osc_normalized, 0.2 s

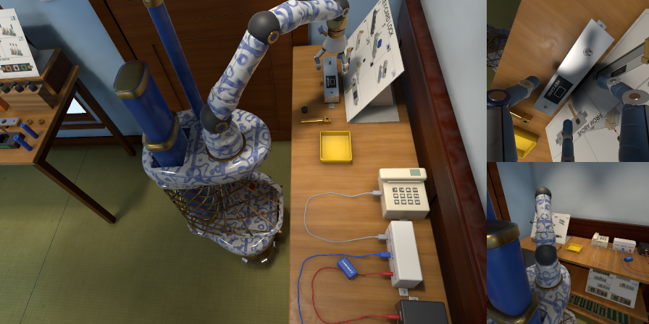R 483 323 108, 0 0 -100, 100 7 0, 99, tips 0 -58 147, 50 29 147, -50 29 147. Base. Camera 362 -739 1097, -18 52 -84, 98 8 -16

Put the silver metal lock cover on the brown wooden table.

[0.003, 0.026, -0.002, 0.002, 0.003, -0.089, -0.40, 0.000, 0.000, 0.000, 0.000, 0.000, 0.000, 0.000, 0.000, 0.000, 0.000, 0.000, 0.000]
